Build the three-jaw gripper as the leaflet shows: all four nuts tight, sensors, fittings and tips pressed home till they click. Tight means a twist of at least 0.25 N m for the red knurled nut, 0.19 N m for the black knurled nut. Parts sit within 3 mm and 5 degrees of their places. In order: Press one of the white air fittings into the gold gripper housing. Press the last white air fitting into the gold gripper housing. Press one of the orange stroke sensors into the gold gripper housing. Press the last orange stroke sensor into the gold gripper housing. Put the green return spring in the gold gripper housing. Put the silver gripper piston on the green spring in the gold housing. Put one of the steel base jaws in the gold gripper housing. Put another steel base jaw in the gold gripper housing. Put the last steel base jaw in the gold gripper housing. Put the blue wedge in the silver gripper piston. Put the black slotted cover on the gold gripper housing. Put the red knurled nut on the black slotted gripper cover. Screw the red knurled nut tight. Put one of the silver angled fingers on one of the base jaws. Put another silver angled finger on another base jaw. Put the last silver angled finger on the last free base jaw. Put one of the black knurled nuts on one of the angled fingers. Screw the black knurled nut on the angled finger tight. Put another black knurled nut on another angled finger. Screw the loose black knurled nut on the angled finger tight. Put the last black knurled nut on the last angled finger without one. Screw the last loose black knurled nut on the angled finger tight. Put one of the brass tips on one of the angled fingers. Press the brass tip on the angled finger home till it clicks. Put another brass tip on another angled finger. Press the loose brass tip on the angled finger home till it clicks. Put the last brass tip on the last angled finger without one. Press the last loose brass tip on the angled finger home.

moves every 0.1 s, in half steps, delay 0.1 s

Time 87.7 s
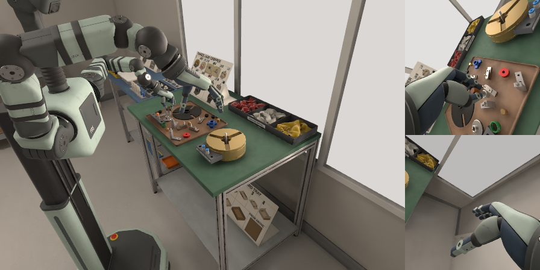C532 R494570401500600500600500505081t513490603i518589604m503589605r489590602e402525378 L450647551499600500403499478005t512471604i521455605m506452605r492464547e374589584

L573496389
Re503500499 L575498388e670494451
L575500390500502500500e652462435
L575502390e634444420
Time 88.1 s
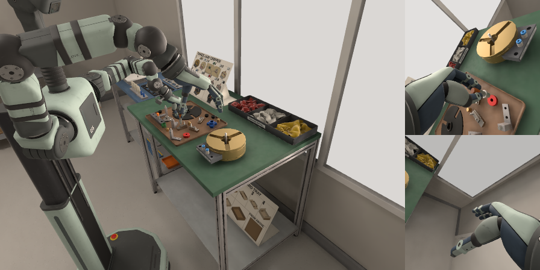C532 R493570401500600500600500505081t513490603i518589604m503589605r489590602e402525378 L465647531499600500402499479005t512471604i521455605m506452605r492464547e402591579

L570508393t502490497i498504499m499506497r500499499e617444408
L565510399500502500500t502488497e596444403
L556518413t502487496i498506498m499507496e574458411
L543530434e553486429
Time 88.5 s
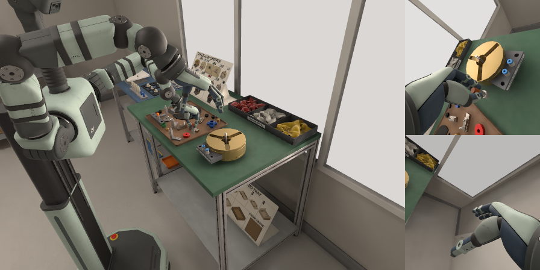C532 R493570400500600500600500505081t513490603i518589604m503589605r489590602e402525378 L481649509499600500402499480005t513470604i520454606m505452605r492464547e427579560

L523542463
L506548487i498507497
L498536499t501489496i498506497m500506497
L496522501t501492497i499505498m500505497
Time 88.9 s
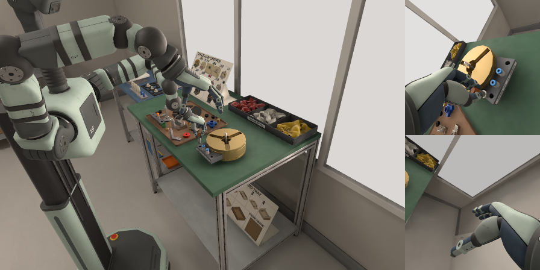C532 R493570400500600500600500505081t513490603i518589604m503589605r489590602e401525378 L485659502499600500402499480004t513470604i520455606m505453605r492464546e436579549

L498510499
Lm500505498
hold
hold
